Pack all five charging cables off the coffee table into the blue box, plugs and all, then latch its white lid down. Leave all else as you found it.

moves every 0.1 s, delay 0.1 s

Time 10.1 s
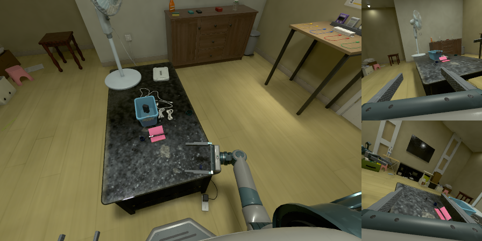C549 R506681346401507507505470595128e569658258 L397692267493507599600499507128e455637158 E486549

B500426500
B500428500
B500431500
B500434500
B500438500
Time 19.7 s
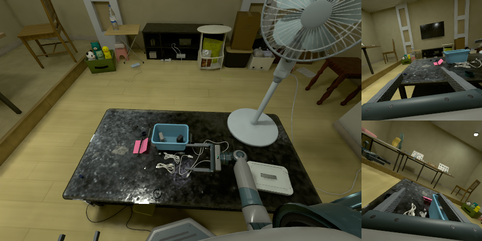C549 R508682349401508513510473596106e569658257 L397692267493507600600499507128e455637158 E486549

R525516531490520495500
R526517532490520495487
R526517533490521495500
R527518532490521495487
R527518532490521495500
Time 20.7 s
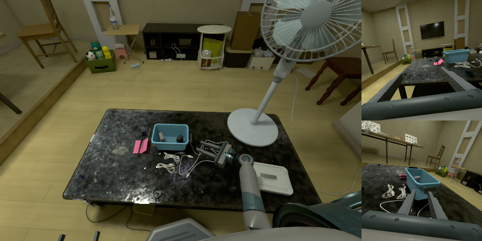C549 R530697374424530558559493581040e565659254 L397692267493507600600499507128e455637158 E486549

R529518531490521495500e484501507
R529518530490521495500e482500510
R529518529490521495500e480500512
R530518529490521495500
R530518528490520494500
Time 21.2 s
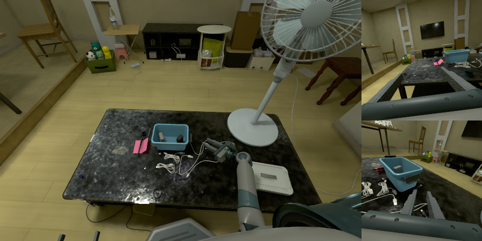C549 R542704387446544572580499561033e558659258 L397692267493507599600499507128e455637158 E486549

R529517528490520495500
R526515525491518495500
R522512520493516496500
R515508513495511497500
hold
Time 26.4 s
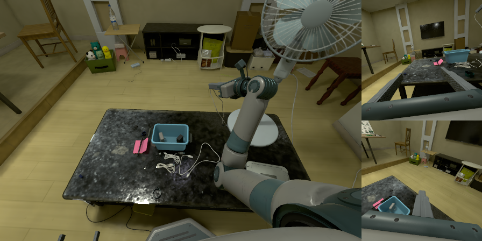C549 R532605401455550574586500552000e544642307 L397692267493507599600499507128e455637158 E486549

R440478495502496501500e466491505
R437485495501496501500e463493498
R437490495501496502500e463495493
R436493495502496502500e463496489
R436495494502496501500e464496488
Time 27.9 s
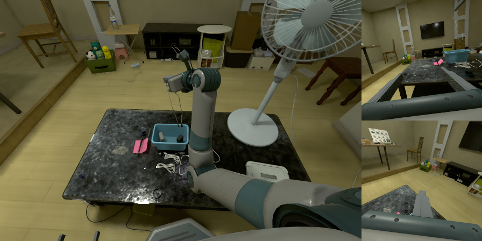C549 R483597398446546571580500560000e520637304 L397692267493507599600499507128e456636158 E486549

hold
R502499499
hold
hold
hold
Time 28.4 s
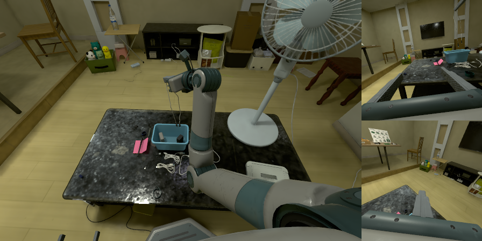C549 R483597398446546571580500560000e520637304 L397692267493507599600499507128e456637158 E486549

hold
hold
hold
hold
hold
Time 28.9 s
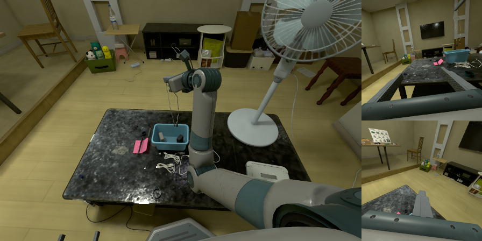C549 R483597398446546571580500560000e520637304 L397692267493507599600499507128e456637158 E486549

hold
hold
hold
hold
hold
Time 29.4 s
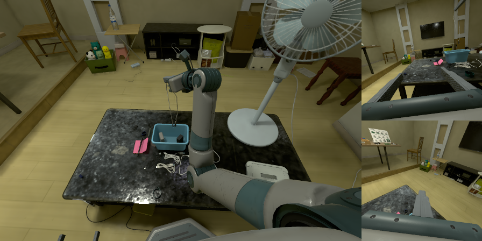C549 R483597398446546571580500560000e520637304 L397692267493507599600499507128e456637158 E486549

hold
hold
hold
hold
hold
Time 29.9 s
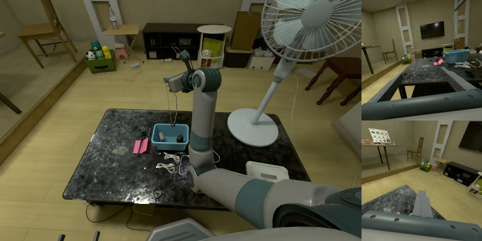C549 R483597398446546571580500560000e520637304 L397692267493507599600499507128e456637158 E486549

hold
R501512499499500499500
R501527499e513513487
R501545499498500498500e519520478
R501555499497500498500e520523472
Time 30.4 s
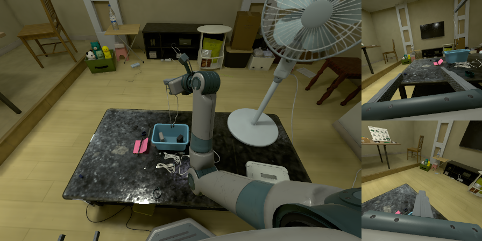C549 R483604398447547570580500560000e523640300 L397692267493507599600499507128e456636158 E486549

R501562499496500498500e520522469
R501565499496500498500e523521470
R505564500497500497500e525519472
R510561500497500497500e516516473
R517557500497500498500e513513475
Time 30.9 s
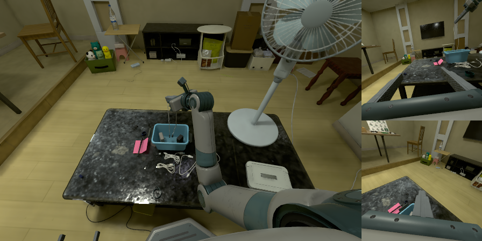C549 R484630398449553568580500560000e531649289 L397692267493507599600499507128e455637158 E486549

R523553501497500498500e515511479
R527551501497500498500e521510483
R527551502497500498500e523509485
R522552502497500498500e520508486
R515553503497500498500e516507487
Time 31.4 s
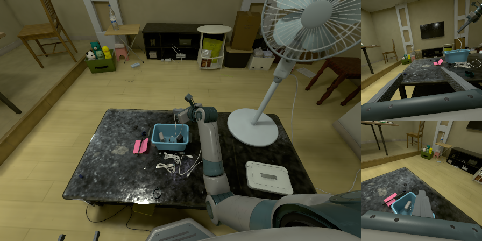C549 R494652399450557565579500561000e539653281 L397692267493507599600499507128e455637158 E486549

R505554503e509505487
R496553503e502504489
R488553503499500499500e496502490
R482552503499501498500e492500494
R477548504499501498500
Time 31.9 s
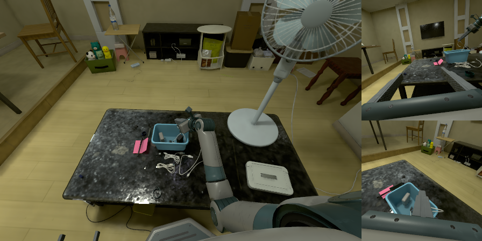C549 R492674401451560564579500561000e540654277 L397692267493507599600499507128e455637158 E486549

R474544504498500498500
R472539504498500498500
R471534504497500498500
R468531503497500497500e489494513
R468529504496500497500e493494517
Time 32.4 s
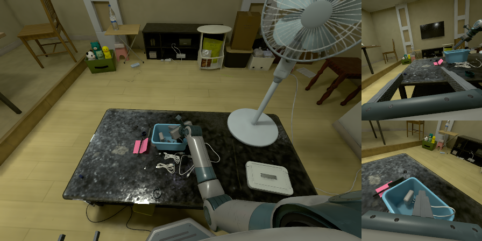C549 R480691403453563562580500561000e533653279 L397692267493507599600499507128e455637158 E486549

R470526504497500497500e496493519
R474523503497500498500e492493517
R482514502e493494511
R491507500e495497506
Re498499502
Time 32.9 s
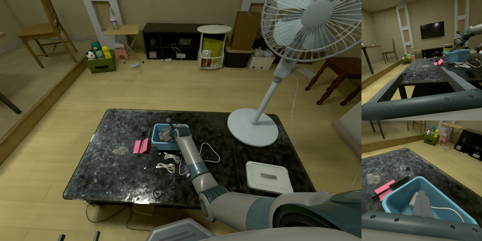C549 R471700404455567559580500561000e531650285 L397692267493507599600499507128e456637158 E486549

hold
hold
hold
hold
hold
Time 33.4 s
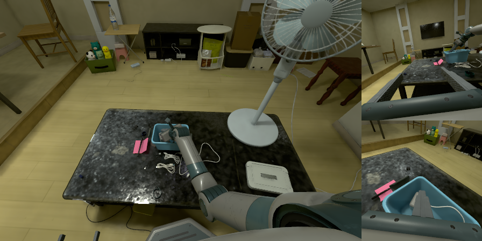C549 R471700404455567559580500561000e531650285 L397692267493507599600499507128e456637158 E486549

R500499500500500500520
hold
hold
hold
hold
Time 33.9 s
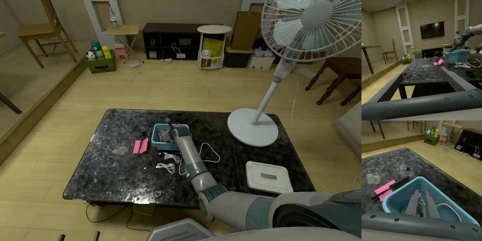C549 R470700404455567559580500561020e531650285 L397692267493507599600499507128e456637158 E486549

hold
hold
hold
hold
hold
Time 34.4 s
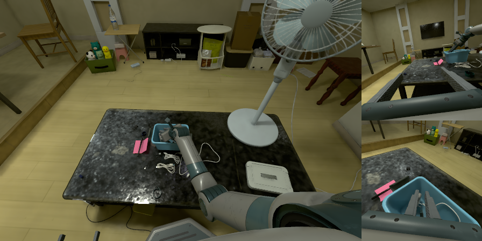C549 R470700404455567559580500561020e531650285 L397692267493507599600499507128e456637158 E486549

R503485497501500501500
R505471494502500502500
R508455491503501502500e505506485
R512449489504501503503
R524454487504504503500
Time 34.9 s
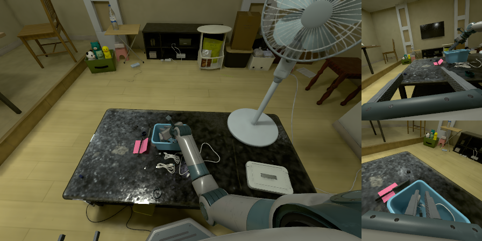C549 R472688402454564561580500560021e532652281 L397692267493507600600499507128e456637158 E486549

R539465486504506502504
R555480484503510502500e510511466
R566490484502512501500
R571496484502513501500
R573499484502514501505e511508464
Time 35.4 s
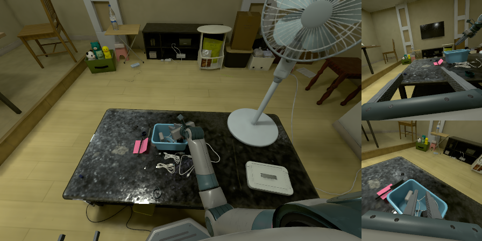C549 R493679396461560569587500549025e537656268 L397692267493507600600499507128e455637158 E486549

R574500484502514501500
R573501484502514500503
R572507484502514500500e506503468
R569516485501513500500e502501470
R559532486501511500500
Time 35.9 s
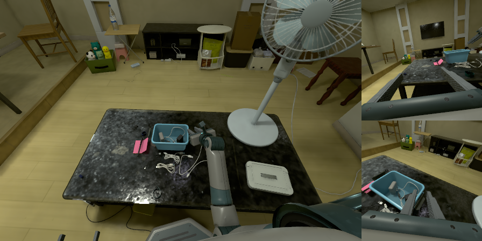C549 R523681389474558577595500532033e541658254 L397692267493507600600499507128e455637158 E486549

R548546489501509500500
R533558492501507500500
R522563495e514502490
R513558496500503500500e514502496
R509548497500502500500e508501500
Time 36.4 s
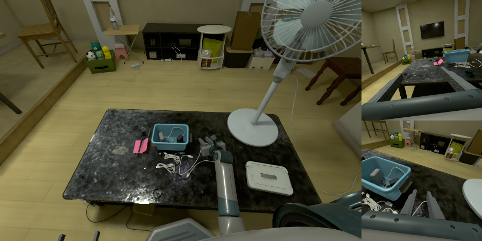C549 R537703386481558580597500523033e546659248 L397692267493507600600499507128e455637158 E486549

R505530498e501500501
hold
hold
hold
hold
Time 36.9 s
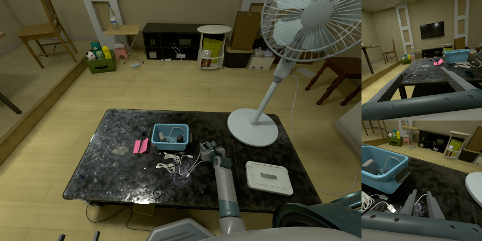C549 R538711386482558580597500522033e546659248 L397692267493507600600499507128e455637158 E486549

hold
hold
R499500500
hold
hold
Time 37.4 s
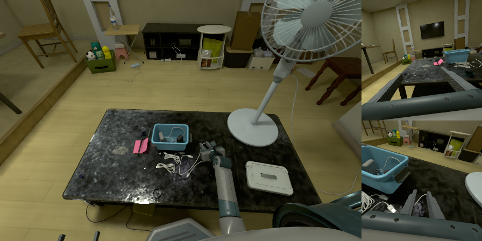C549 R538711386482558580597500522033e546659249 L397692267493507600600499507128e455637158 E486549

hold
R500499500
hold
hold
hold
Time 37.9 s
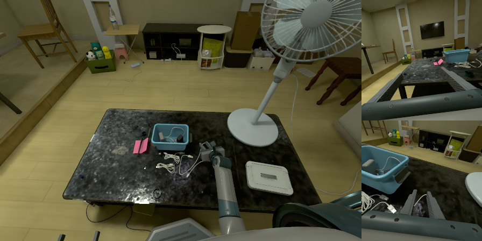C549 R537711386482558580597500522033e546659249 L397692267493507600600499507128e455637158 E486549

hold
hold
hold
hold
hold
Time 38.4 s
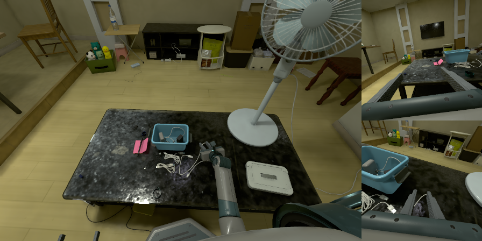C549 R537711386482558580597500522033e546659249 L397692267493507600600499507128e455637158 E486549

hold
hold
hold
hold
hold
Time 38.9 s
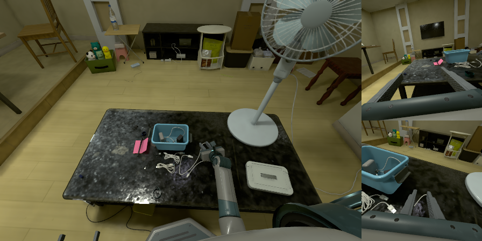C549 R537711386482558580597500522033e546659249 L397692267493507600600499507128e455637158 E486549

hold
hold
hold
hold
hold
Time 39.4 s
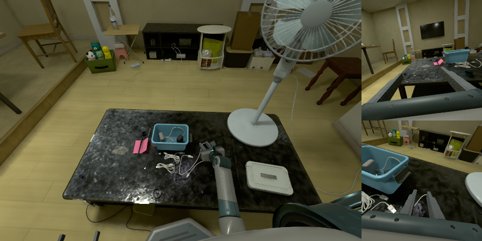C549 R537711386482558580597500522033e546659249 L397692267493507600600499507128e455637158 E486549

hold
hold
hold
R499508503
R498516505
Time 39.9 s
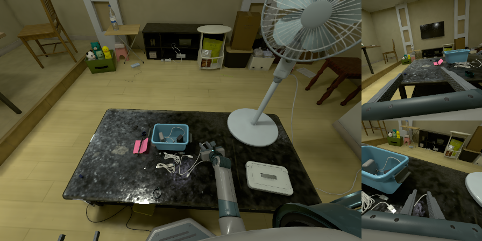C549 R537711386482558580597500522033e546659249 L397692267493507600600499507128e455637158 E486549

R496523508
R496526508
R497523508
R498520506
R499516505
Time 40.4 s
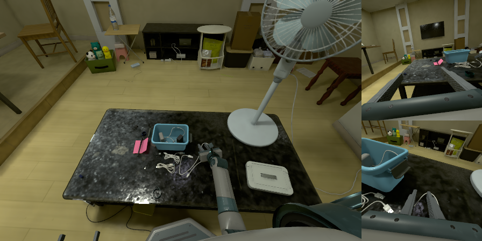C549 R536721389482557580598500522033e547659254 L397692267493507599600499507128e455637158 E486549

R498514503
R499508503
R499504501
hold
R500502500500500500467
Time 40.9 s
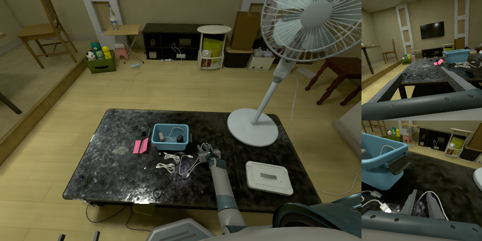C549 R536724390482557580597500522033e548659256 L397692268493507600600499507128e455637158 E486549

hold
hold
hold
hold
hold
R501488499500500500500
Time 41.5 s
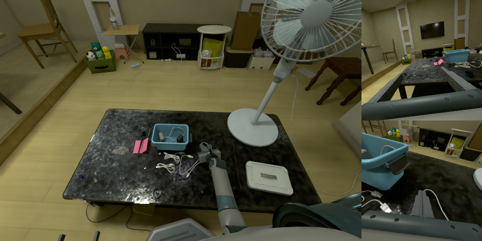C549 R535724390482557580597500522000e548659256 L397692268493507600600499507128e455637158 E486549

R501474497501499500500e499500489
R501457495e498500483
R501448492502498500500e497500481
R501444491502498501500e496500481
R502443492502498501500e496500484
